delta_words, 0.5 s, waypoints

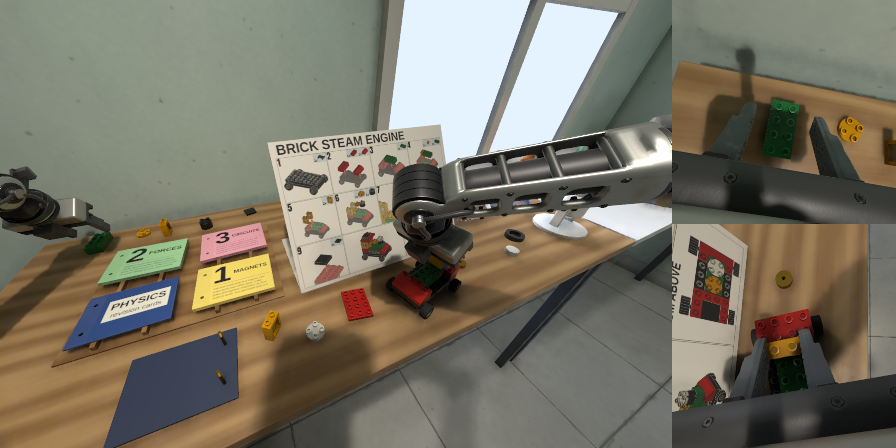R 197 302 326, 46 82 35, 61 0 -79, 31. L -610 329 451, -22 79 58, 93 0 36, 56. Base. Camera 1132, 0 57 82, 100 0 0

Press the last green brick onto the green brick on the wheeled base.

R down 8 close 10 L right 3 down 31 near 1 cw 1 B500500500
